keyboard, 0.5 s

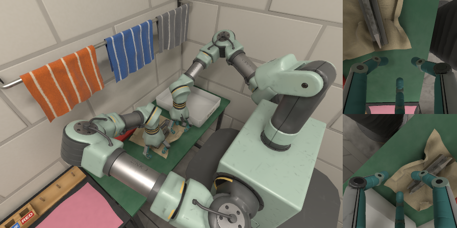R 18 728 606, -2 100 -6, -95 0 32, 55, tips 0 -36 147, 30 18 147, -31 18 146. L -93 730 475, 0 100 -1, 99 0 -17, 56, tips 0 36 147, 31 -18 147, -31 -18 147. Base. Camera 1625, -2 72 70, 100 3 0

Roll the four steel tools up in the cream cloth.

R> d29 r6 w22 k2 q6 j4 L> d38 f17 w23 k1 e7 l2
